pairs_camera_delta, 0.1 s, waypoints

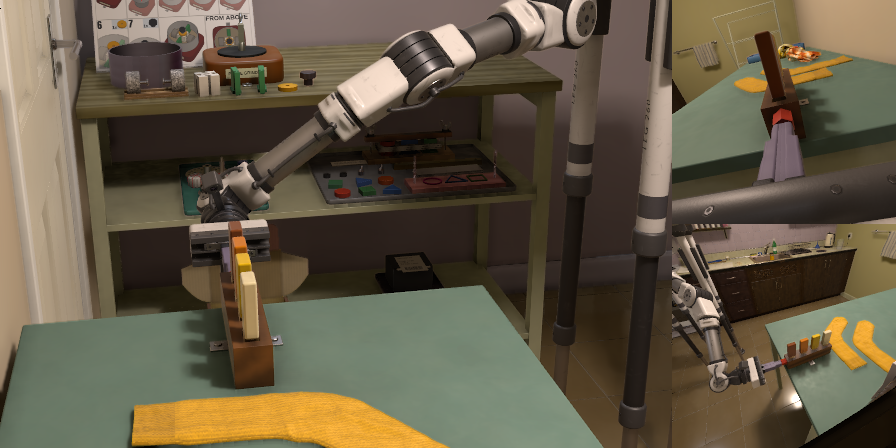R -136 68 1428, 17 43 -89, -99 8 -15, 0. Base. Camera 1445, -2 -93 -36

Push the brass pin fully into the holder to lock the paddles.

position x=+1 y=+1 z=-3 rotation rx=+0.1 ry=-0.2 rz=-0.1 grip=+1 | base forward=+0 left=+0 turn_left=+0.1
